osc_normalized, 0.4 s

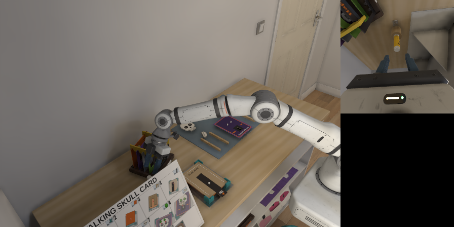R 628 531 177, 1 44 -90, -100 2 0, 46. Base. Camera -34 1005 1049, 59 -54 -59, -70 -71 -5

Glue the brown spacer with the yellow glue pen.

[0.003, 0.057, -0.071, 0.000, 0.000, 0.000, 0.17, 0.000, 0.000, 0.000]
